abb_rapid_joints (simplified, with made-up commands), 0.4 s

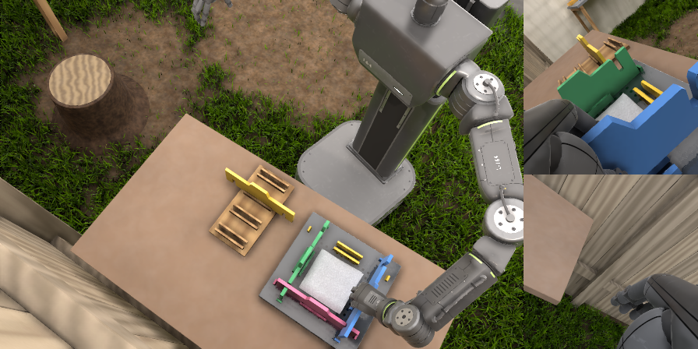R joints -61 69 89 126 87 -81 16, 353 -445 290, 0 0 -100, 100 0 0, 81, tips 13 -10 103, 18 89 104, 3 90 105, -11 90 102, -24 88 86. L joints 91 58 -113 60 141 -73 -90, 521 385 97, -10 -1 -99, -19 98 1, 5, tips 12 -29 105, 18 -47 105, 3 -47 105, -11 -45 102, -24 -43 92. Torso joints 712. Base. Camera 826 333 1249, -25 -30 -92, -77 63 0
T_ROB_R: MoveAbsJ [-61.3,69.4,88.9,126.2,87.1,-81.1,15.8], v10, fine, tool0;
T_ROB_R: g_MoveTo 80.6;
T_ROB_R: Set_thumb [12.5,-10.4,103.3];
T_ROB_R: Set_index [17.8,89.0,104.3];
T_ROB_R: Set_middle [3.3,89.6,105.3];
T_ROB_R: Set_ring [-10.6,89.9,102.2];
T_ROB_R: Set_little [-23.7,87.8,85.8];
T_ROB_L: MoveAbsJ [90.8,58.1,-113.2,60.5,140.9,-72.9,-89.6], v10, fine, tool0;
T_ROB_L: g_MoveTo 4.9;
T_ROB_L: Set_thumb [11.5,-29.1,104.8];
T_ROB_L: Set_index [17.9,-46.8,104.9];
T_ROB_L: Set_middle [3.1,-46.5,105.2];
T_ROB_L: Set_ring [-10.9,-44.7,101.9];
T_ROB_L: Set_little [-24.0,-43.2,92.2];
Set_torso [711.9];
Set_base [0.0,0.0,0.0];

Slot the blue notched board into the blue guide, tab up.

T_ROB_L: MoveAbsJ [88.5,56.6,-113.4,59.2,139.8,-71.2,-88.9], v50, fine, tool0;
T_ROB_L: g_MoveTo 0.0;
T_ROB_L: Set_thumb [11.6,-40.5,101.5];
T_ROB_L: Set_index [17.2,-38.8,101.5];
T_ROB_L: Set_middle [3.2,-45.1,104.7];
T_ROB_L: Set_ring [-10.6,-43.0,101.1];
T_ROB_L: Set_little [-23.9,-43.2,92.2];
Set_base [0.0,0.1,0.0];
